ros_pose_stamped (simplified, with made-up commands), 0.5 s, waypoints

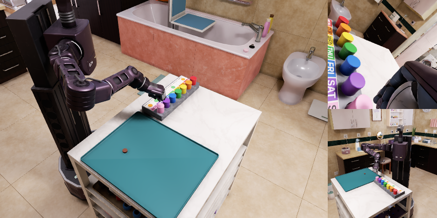R 471 -151 108, 18 4 -98, 96 21 18, 0, tips 18 37 68, 15 38 104, 5 37 62, -8 34 55, -19 33 50. Base. Camera 559 -996 823, -6 74 -67, 100 9 1
pose: {position: {x: 0.4708, y: -0.1514, z: 0.1084}, orientation: {x: 0.623, y: 0.777, z: 0.069, w: 0.057}}
gripper: {position: 0.0000}
thumb: {thumb_x: 0.0177, thumb_y: 0.0367, thumb_z: 0.0677}
index: {index_x: 0.0150, index_y: 0.0381, index_z: 0.1039}
middle: {middle_x: 0.0054, middle_y: 0.0367, middle_z: 0.0623}
ring: {ring_x: -0.0081, ring_y: 0.0341, ring_z: 0.0552}
little: {little_x: -0.0186, little_y: 0.0329, little_z: 0.0501}
base: {forward: 0.0000, left: 0.0000, turn_left: 0.000}

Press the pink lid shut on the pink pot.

pose: {position: {x: 0.4391, y: -0.1586, z: 0.1657}, orientation: {x: 0.623, y: 0.777, z: 0.069, w: 0.057}}
thumb: {thumb_x: 0.0179, thumb_y: 0.0375, thumb_z: 0.0681}
index: {index_x: 0.0148, index_y: 0.0400, index_z: 0.1049}
middle: {middle_x: 0.0055, middle_y: 0.0368, middle_z: 0.0625}
ring: {ring_x: -0.0081, ring_y: 0.0341, ring_z: 0.0551}
little: {little_x: -0.0186, little_y: 0.0330, little_z: 0.0501}
base: {forward: -0.0001, left: 0.0000, turn_left: 0.000}
